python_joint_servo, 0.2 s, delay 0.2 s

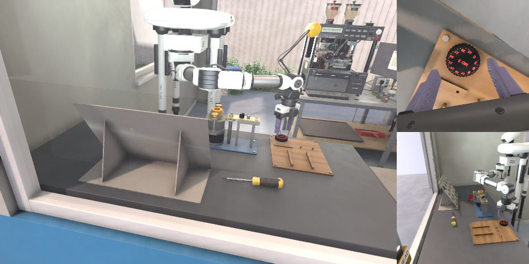R joints -29 97 -92 88 -83 88 73, 404 543 61, 0 0 -100, -69 73 0, 69. Torso joints 624. Base. Camera 1499 366 517, -89 -18 -43, -22 97 4
arm.servo_j([-0.512, 1.685, -1.614, 1.529, -1.453, 1.535, 1.279])
arm.gripper.move(0.069)
torso.move(0.624)
base.move(0.000, 0.000, 0.000)

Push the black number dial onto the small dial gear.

arm.servo_j([-0.511, 1.678, -1.624, 1.535, -1.467, 1.522, 1.283])
